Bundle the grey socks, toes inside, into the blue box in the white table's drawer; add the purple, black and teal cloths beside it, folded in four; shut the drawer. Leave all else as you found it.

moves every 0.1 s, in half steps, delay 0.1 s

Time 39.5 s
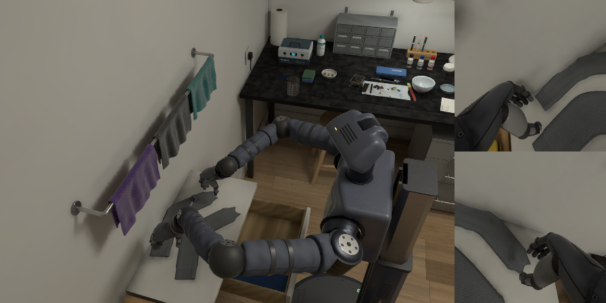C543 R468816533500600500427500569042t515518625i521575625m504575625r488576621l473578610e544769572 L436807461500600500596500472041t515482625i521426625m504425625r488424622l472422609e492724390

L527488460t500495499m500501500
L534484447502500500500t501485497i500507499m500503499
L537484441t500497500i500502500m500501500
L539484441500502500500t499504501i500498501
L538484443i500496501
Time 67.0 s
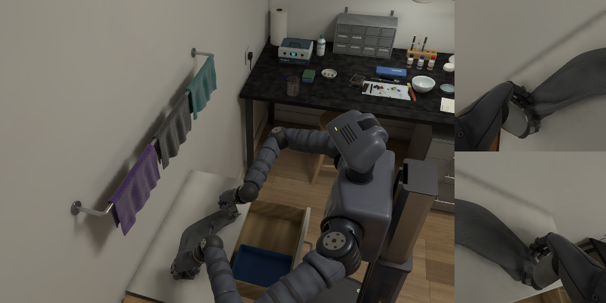C543 R487828512500600500433499574042t515518624i521575625m504575625r488576622l473578610e541777565 L451828446500600500599500485042t515482624i521425625m504425625r487425622l473423609e500768366

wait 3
R502486500500496500500t500499500i500501500m500501500r500501500 L500486500500504500500i500499500m500499500r500499500l500499500
R502470500500492500500t500498500i500502500m500502500r500502500l499502500e499476512 L502470500502508500500t500502500i500497500m500498500r500498500l500498500
R502462502498486500500 L502458498502512500500i500498500r500498500l500498500
R504462504500480498500 L504456496500518500500e507472481
R506470504500474498500 L504460494500524500500
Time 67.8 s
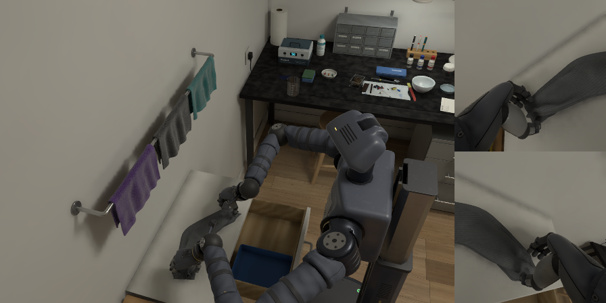C543 R487822512500600500427500569045t514517624i521577625m504577625r488577622l472580610e542772568 L451822446500600501598500478045t515483624i521423625m504423625r487423622l473421609e501764363

R504482504500468500500 L503468490500528500500
R506490504500466500500 L503472488500530500500
R506492504500466500500 L503474486500530500500
R506492504500466500500 L503478484500530500500
R506494504500466500500 L501480482500530500500
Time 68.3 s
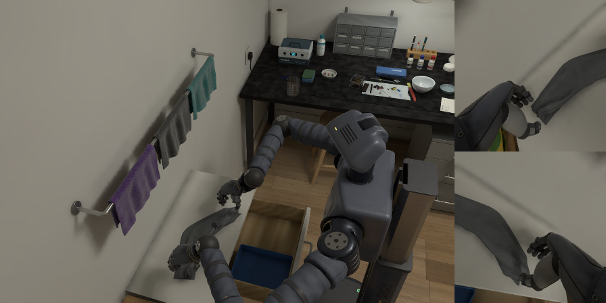C543 R488818513500600500410500544045t514517624i521577625m504577625r488577622l472580610e548768576 L452814443500600500589500454046t515484624i521423625m504423625r487423622l473421609e506759356

R504494504498466500500 L501482482500530500500
R504496504498466500500 L501482482500530500500
R506496504500468500500e526486526 L501484484500530500500
R506498504500468500500 L501486484500530500500
R504498504500466500500 L499490486500530500500
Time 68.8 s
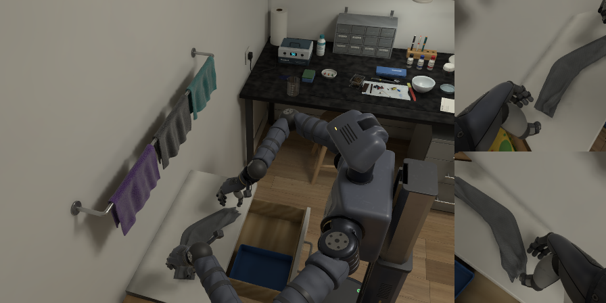C543 R490817514500600500401500511045t514517624i521577625m504577625r488577622l472580610e555765582 L452809438500600500570500429046t515484624i521423625m504423625r487423622l473421609e510757352

R504498504500466500500 L497490488500530500500
R504500504498466500500 L499492492500530500500
R502500502498466500500 L499492492500528500500
R502500502500466502500e519486515 L499492492500528500500
R504502504500466502500 L497492492500528500500
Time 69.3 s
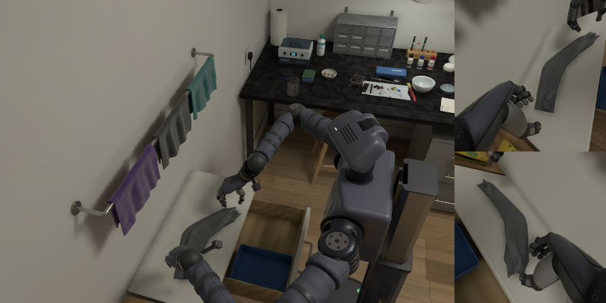C543 R491816515500600500402500482045t514517624i521577625m504577625r488577622l472580610e561763587 L452807436500600500551500414046t515484624i521423625m504423625r487423622l473421609e511756351

R504502502500466500500 L498494494500528500500
R502502502500468500500 L498496496500528500500e492494507
R502504502500470500500 L498496498500526500500
R502504502500474500500 L500496496500522500500
R502502502500480500500 L500498498500516500500
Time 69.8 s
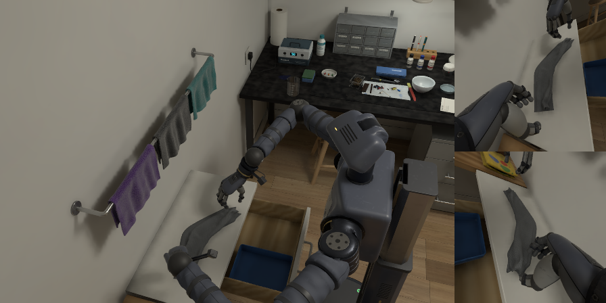C543 R492817515500600500412500452045t514517624i521577625m504577625r488577622l472580610e564760589 L451805434500600501526501403046t515484624i521423625m504423625r487423622l473421609e509756353

R502502502500486500500 L500500498500512500500
hold
hold
hold
R500504498498500502500i500501500r500501500
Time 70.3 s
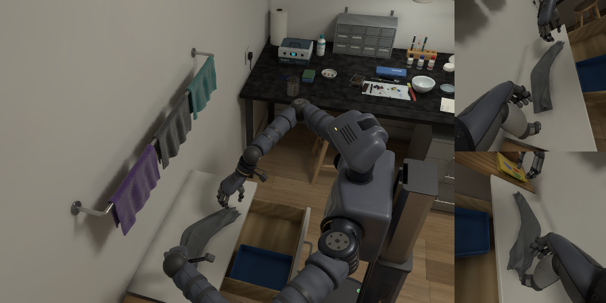C543 R492818516500600500415500447045t514517624i521577625m504577625r488577622l472580610e564760589 L451805434500600501521501402046t515484624i521423625m504423625r487423622l473421609e509756353

R500512498496500504500t501499500m500501500
R500520498494500506500
R500524496493500509500t500499500i500501500r500501500l500501499
R500526496493500511500
R500526498l500501500
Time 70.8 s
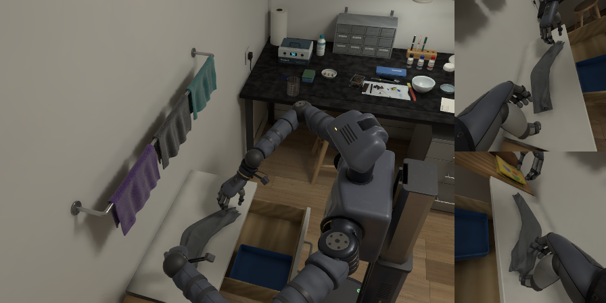C543 R491824514492600494416491447047t515516624i521578625m504578625r488579621l472581609e567765590 L451805434500600501521501402046t515484624i521423625m504423625r487423622l473421609e509756353

R500524498
R498520498500500502500
R500516498
R500510500
hold
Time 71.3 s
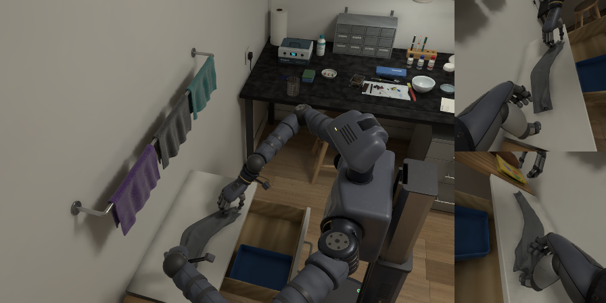C543 R491828514491599494416490447047t515516624i521578625m504578625r488579621l472581609e568768590 L451805434500600501521501402046t515484624i521423625m504423625r487423622l473421609e509756353

hold
R500500500
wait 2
R500502500
R500504500
R500504500
R500504500
hold
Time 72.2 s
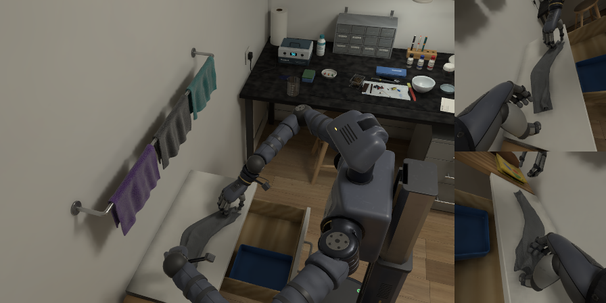C543 R491829514491599494416490447047t515516624i521578625m504578625r488579621l472581609e567768589 L451805434500600501521501402046t515484624i521423625m504423625r487423622l473421609e509756353

R500502500
R500504500
hold
R500506500
Rt500499500
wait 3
Rr500497500l500497500
Rt501507500i500496500m500498500r500494500l500494500
Rt501517498i499491499m500495499
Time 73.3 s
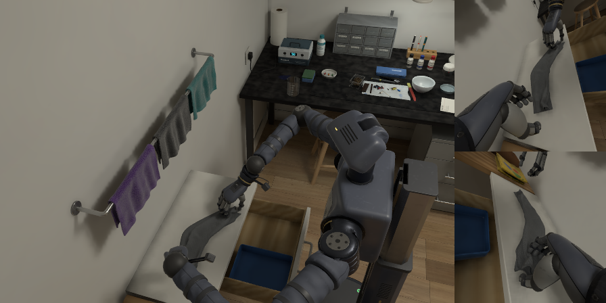C543 R491829514492600495416490447047t515515624i521577625m504578625r488576622l472578609e567769589 L451805434500600501521501402046t515484624i521423625m504423625r487423622l473421609e509756353

R500506500t502527494i499487498m500492498l500497500
Rt502521495i500489498m500492498r500496500l500496500
R500502500t500504500i500495500m500495500r500494500l500494500
R500502500t499493503i500500501r500493500l500493500
R500504500t499491503m500499501r500494500l500494500
